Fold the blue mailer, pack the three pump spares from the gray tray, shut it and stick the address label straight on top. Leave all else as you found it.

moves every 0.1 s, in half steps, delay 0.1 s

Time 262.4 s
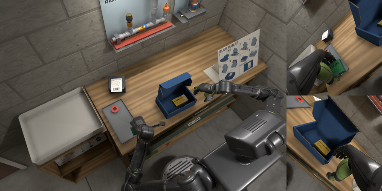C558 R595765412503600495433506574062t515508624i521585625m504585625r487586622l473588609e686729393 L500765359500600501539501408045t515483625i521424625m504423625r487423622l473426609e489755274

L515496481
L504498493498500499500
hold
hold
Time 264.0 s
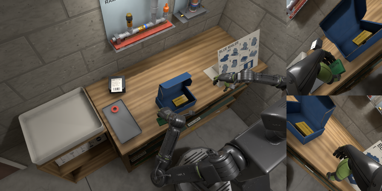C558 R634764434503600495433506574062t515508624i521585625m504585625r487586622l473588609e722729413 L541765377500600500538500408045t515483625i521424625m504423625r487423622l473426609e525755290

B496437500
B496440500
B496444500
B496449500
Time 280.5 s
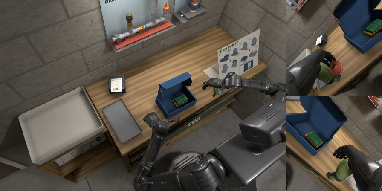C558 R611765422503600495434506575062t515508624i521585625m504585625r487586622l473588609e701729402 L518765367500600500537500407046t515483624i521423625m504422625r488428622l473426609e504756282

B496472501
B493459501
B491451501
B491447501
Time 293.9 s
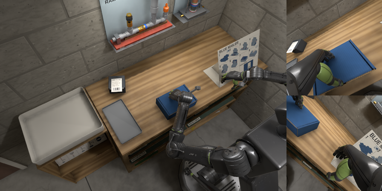C558 R645765436503600495433506574062t515508624i521585625m504585625r487586622l473588609e736729417 L563775413523597500550488414085t515502625i521404625m504399624r488404621l472403606e547758324

L504494490m499512502
L497478482495502497500
L487464468496504502500m499505500
L472464442499506509500m500497499
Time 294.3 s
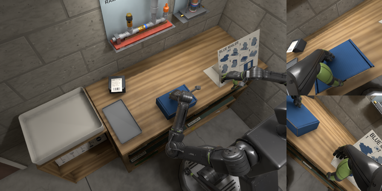C558 R645765437503600495433506574062t515508624i521585625m504585625r487586622l473588609e736729417 L562772411524597498549486414080t515502625i521404625m503410626r488404621l472403606e546757324

L464474418500510512500m501494499
L458484405499512516500
L456488401501512517500
L456488404499512516500
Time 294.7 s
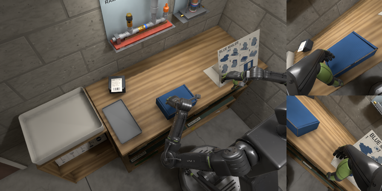C558 R645764436503600495433506574062t515508624i521585625m504585625r487586622l473588609e736729417 L554768394513599496544491411082t515502625i521404625m504405625r488404621l472403606e539754311

L461488412498510515500
L472492435500508512500
L483494459500506507500
L491496480
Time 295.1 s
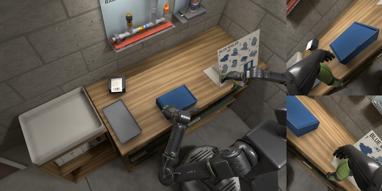C558 R645764436503600495433506574062t515508624i521585625m504585625r487586622l473588609e736729417 L546766377503600496538495408083t515502625i521404625m504405625r488404621l472403606e534749291

L497498493499500502500
hold
hold
hold
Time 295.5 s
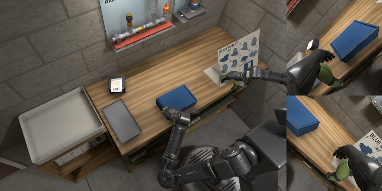C558 R645765436503600495433506574062t515508624i521585625m504585625r487586622l473588609e736729417 L545766376502600495538495408083t515502625i521404625m504405625r488404621l472403606e533747288

B500503500
B500508500
B501514500
B501520500
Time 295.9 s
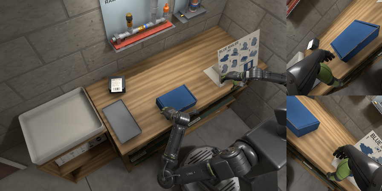C558 R644765436503600495433506574062t515508624i521585625m504585625r487586622l473588609e734729416 L544766375502600495538495408083t515502625i521404625m504405625r488404621l472403606e532748287

B501526500
B501532499
B501537499
B502541499
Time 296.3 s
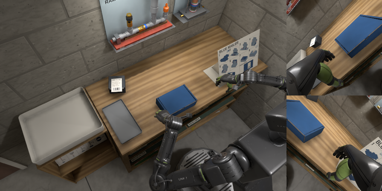C558 R633765429503600495433506574062t515508624i521585625m504585625r487586622l473588609e725729411 L533766369502600495538495407083t515502625i521404625m504405625r488404621l472403606e522747282

B502546500
B502550500
B502554500
B502558499
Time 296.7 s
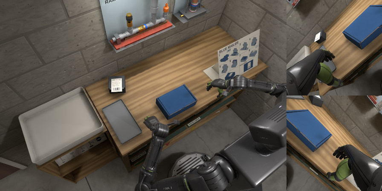C558 R615765419503600495433506574062t515508624i521585625m504585625r487586622l473588609e708729400 L515766359502600495538495407083t515502625i521404625m504405625r488404621l472403606e505748272

B502561499
B502564499
B503566500
B503567499
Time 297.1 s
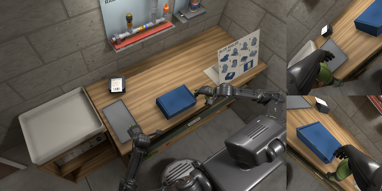C558 R592765405503600495433506574062t515508624i521585625m504585625r487586622l473588609e685729387 L492766345502600495537495407083t515502625i521404625m504405625r488404621l472403606e482748259

B503569499
B502569499
B502570500
B503569499
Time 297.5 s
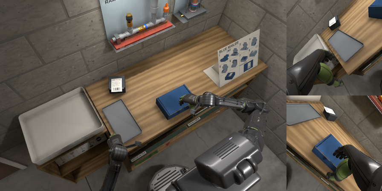C558 R566765390503600495434506575062t515508624i521585625m504585625r487586622l473588609e660729372 L466766330502600495537495407083t515502625i521404625m504405625r488404621l472403606e456748245

B503570499
B503567499
B503566500
B502564500
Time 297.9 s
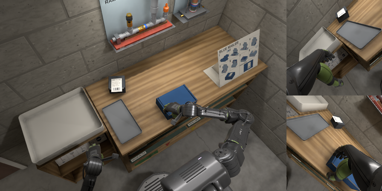C558 R540765376503600495434506575062t515508624i521585625m504585625r487586622l473588609e634729357 L440766316502600495537495407083t515502625i521404625m504405625r488404621l472403606e430748230

B502561499
B502557499
B502554499
B502550500
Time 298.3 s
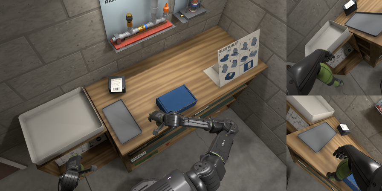C558 R517764362503600495434506575062t515508624i521585625m504585625r487586622l473588609e610729343 L417766303502600495537495407083t515502625i521404625m504405625r488404621l472403606e406748217

B502547500
B502541500
B501536499
B501531499
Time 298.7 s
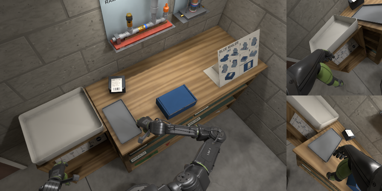C558 R500764353504600495434506575062t515508624i521585625m504585625r487586622l473588609e592729333 L399766293502600495537495407083t515502625i521404625m504405625r488404621l472403606e388748207

B501525500
B501519500
B501514500
B500509500
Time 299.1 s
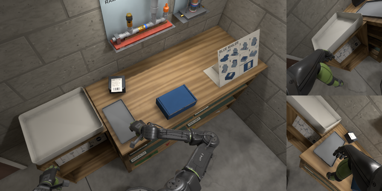C558 R491764348503600495434506575062t515508624i521585625m504585625r487586622l473588609e583729327 L391766288502600495537495407083t515502625i521404625m504405625r488404621l472403606e378748202

hold
hold
hold
hold
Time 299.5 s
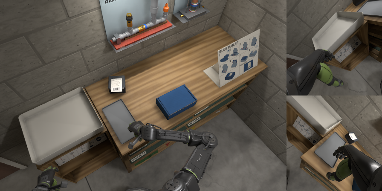C558 R490764347503600495434506575062t515508624i521585625m504585625r487586622l473588609e581729326 L390766288502600495537495407083t515502625i521404625m504405625r488404621l472403606e376748200

hold
hold
hold
hold
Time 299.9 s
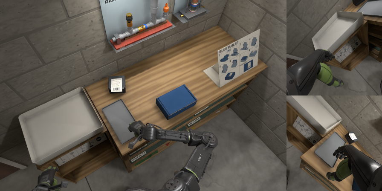C558 R490765347503600495434506575062t515508624i521585625m504585625r487586622l473588609e581729326 L390766288502600495537495407083t515502625i521404625m504405625r488404621l472403606e376748200

R495498511503502502500t500501500i500499500r500499500l500499500
R489498526510506504500i501500500r500497500l500497500
R477498549517512506500t500506500i500498500m500499500
R467498569524518510500t500504500i500496500m500496500r500496500l500497500
